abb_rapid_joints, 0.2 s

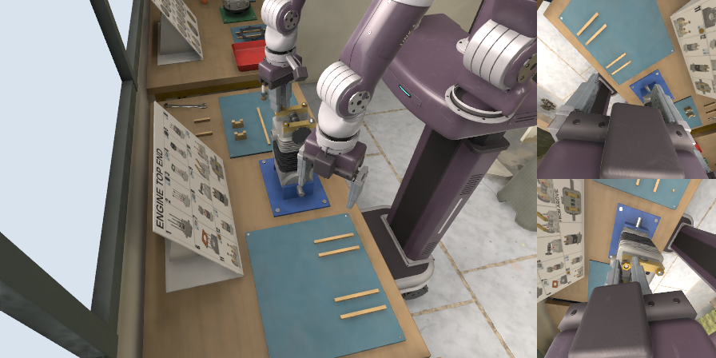R joints -23 21 32 91 0 36 87, 421 -34 271, 0 0 -100, -90 -44 0, 20. L joints 13 13 32 103 0 31 31, 398 269 282, 0 0 -100, 70 -72 0, 94. Torso joints 824. Base. Camera 587 657 787, -12 -65 -75, -98 21 -2
T_ROB_R: MoveAbsJ [-23.3,21.1,32.0,91.2,-0.3,35.5,87.5], vmax, fine, tool0;
T_ROB_R: g_MoveTo 20.1;
T_ROB_L: MoveAbsJ [13.2,13.5,32.1,103.1,0.1,31.0,30.7], vmax, fine, tool0;
T_ROB_L: g_MoveTo 94.0;
Set_torso [824.2];
Set_base [0.0,0.0,0.0];

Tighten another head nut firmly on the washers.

T_ROB_R: MoveAbsJ [-23.3,21.1,31.9,91.3,-0.3,35.5,60.3], vmax, fine, tool0;
Set_base [-0.1,0.0,0.0];
